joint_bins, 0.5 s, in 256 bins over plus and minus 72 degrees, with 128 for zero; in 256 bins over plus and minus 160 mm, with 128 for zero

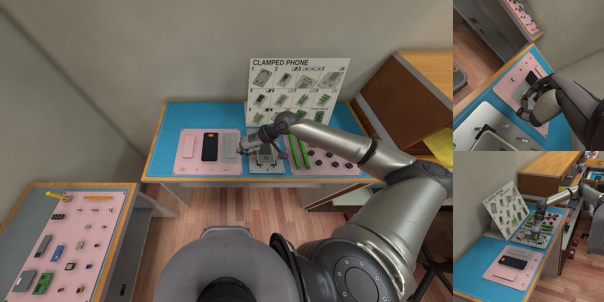R joints 86 62 84 115 -71 -53 -44, 414 -80 85, 1 0 -100, 4 100 0, 3, tips 15 26 90, 16 49 92, 5 36 60, -8 34 53. Torso joints 831. Base. Head 0 59. Camera 118 -2 603, 52 0 -86, 0 -100 0

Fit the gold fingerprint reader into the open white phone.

122 137 130 114 137 122 105 3 128 128 128 128 128 128 128 128 128 128 128 128 128 128 128 128 128 128
